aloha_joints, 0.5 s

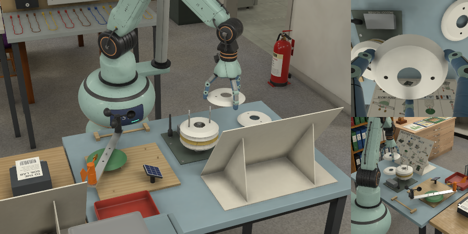R joints -37 20 100 -7 53 -19, 384 285 191, 1 0 -100, 50 86 0, 131, tips 0 -74 147, 63 37 147, -63 37 147. Torso joints 260. Base. Camera 1753 -447 979, -81 32 -49, 37 93 0
[-0.637, 0.347, 1.747, -0.122, 0.927, -0.338, 0.92, 0.000, -0.074, 0.147, 0.063, 0.037, 0.147, -0.063, 0.037, 0.147, 0.260, 0.000, 0.000, 0.000]

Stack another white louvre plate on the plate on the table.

[-0.690, 0.663, 1.552, -0.135, 0.807, -0.267, 0.82, 0.000, -0.070, 0.148, 0.058, 0.033, 0.149, -0.058, 0.033, 0.148, 0.260, 0.000, 0.000, 0.000]
